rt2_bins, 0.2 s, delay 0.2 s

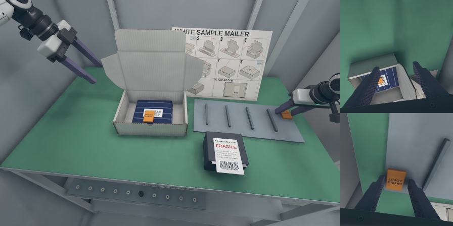R 595 -500 884, 41 -6 -91, 13 99 -1, 54. L 653 281 1044, 16 -43 -89, 98 -3 19, 76. Base. Head 0 48. Camera 149 0 1370, 67 0 -74, 0 -100 0

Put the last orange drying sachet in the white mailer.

0 128 128 128 128 128 128 199 128 128 128 128 128 128 104 128 128 128 128 128
